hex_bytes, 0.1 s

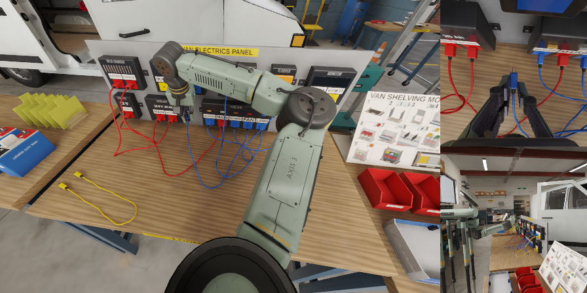R -128 383 540, 2 95 30, 100 0 -6, 13. Base. Head 8 46. Camera 530, 0 72 69, 100 0 0

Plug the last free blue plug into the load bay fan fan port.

8058336B57EC7FD842FF1800800800800800
